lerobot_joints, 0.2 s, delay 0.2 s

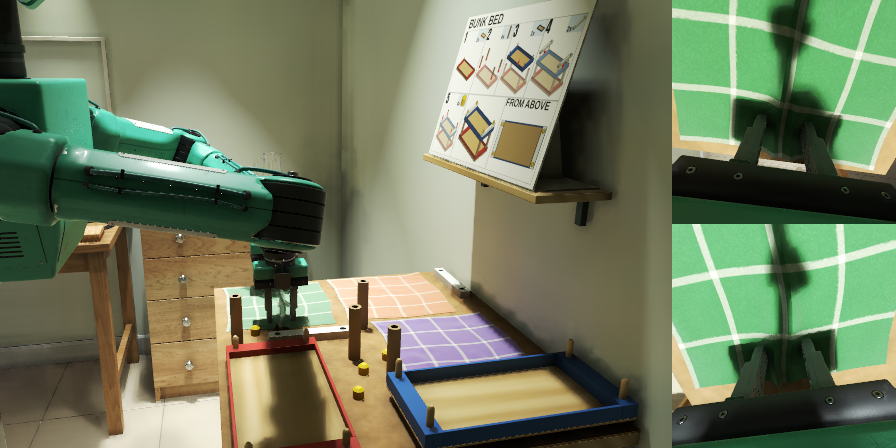R joints 79 3 -105 88 -101 74 -1, 499 103 13, 0 0 -100, 100 -1 0, 39. L joints 69 55 -92 111 71 -77 -32, 506 274 13, 0 1 -100, -100 1 0, 39. Torso joints 627. Base. Camera 361 -998 518, 22 94 -26, 97 -23 0
{"right_j1.pos": 79.5, "right_j2.pos": 3.1, "right_j3.pos": -105.3, "right_j4.pos": 88.1, "right_j5.pos": -100.6, "right_j6.pos": 73.9, "right_j7.pos": -1.4, "right_grip.pos": 36, "left_j1.pos": 68.7, "left_j2.pos": 55.0, "left_j3.pos": -92.1, "left_j4.pos": 110.8, "left_j5.pos": 71.0, "left_j6.pos": -76.7, "left_j7.pos": -32.4, "left_grip.pos": 36, "t1.pos": 627.0, "forward.pos": 0.0, "left.pos": 0.0, "turn_left.pos": 0.0}

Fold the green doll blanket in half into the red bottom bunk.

{"right_j1.pos": 79.3, "right_j2.pos": 3.0, "right_j3.pos": -105.4, "right_j4.pos": 87.9, "right_j5.pos": -100.6, "right_j6.pos": 73.8, "right_j7.pos": -1.5, "right_grip.pos": 30, "left_j1.pos": 68.5, "left_j2.pos": 54.8, "left_j3.pos": -92.1, "left_j4.pos": 110.5, "left_j5.pos": 71.1, "left_j6.pos": -76.6, "left_j7.pos": -32.6, "left_grip.pos": 31, "t1.pos": 626.6, "forward.pos": 0.0, "left.pos": 0.0, "turn_left.pos": 0.0}
